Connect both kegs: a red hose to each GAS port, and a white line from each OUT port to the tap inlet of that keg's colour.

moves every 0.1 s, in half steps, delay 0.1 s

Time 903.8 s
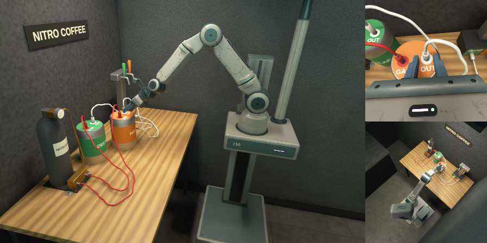C527 R431633539425565515520500598030e535533530

R570450487
R572446485
R568446487
R560452487
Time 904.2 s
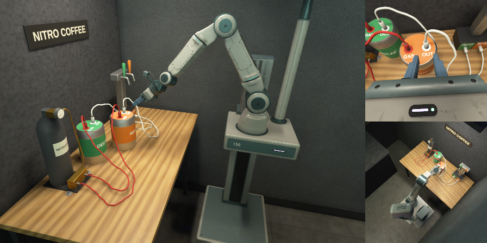C527 R446622536425564515520500598030e549522527

R548460490
R537468493
R523478497
R510490499
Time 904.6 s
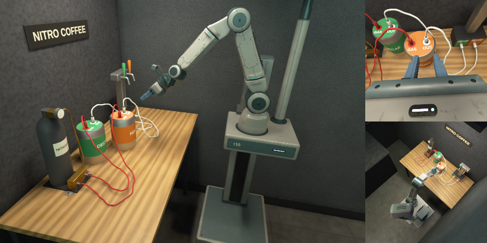C527 R456614534425565515520500598030e562515523

hold
hold
hold
hold
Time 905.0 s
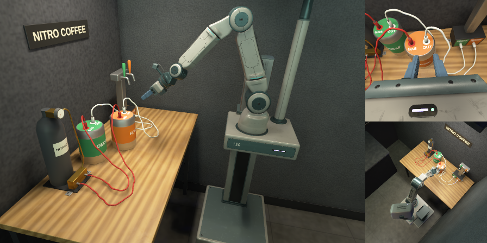C527 R456613534425565515520500598030e564515522

hold
hold
hold
hold
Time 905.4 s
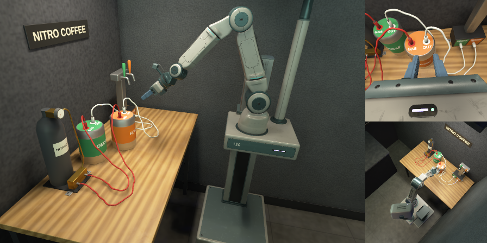C527 R456613534425565515520500598030e564515522

hold
hold
hold
hold
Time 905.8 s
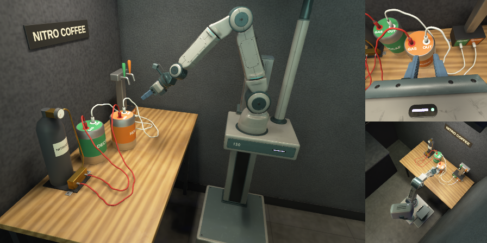C527 R456613534425565515520500598030e564515522

done
